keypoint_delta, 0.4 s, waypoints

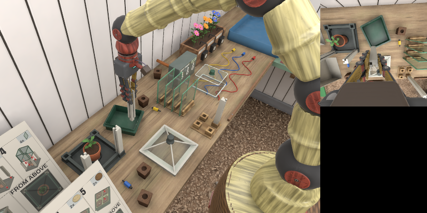R -83 646 669, 1 100 1, 60 -1 80, 21. Camera 879, 3 72 69, 100 -5 0

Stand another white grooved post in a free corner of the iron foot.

R351533476503500507493501493
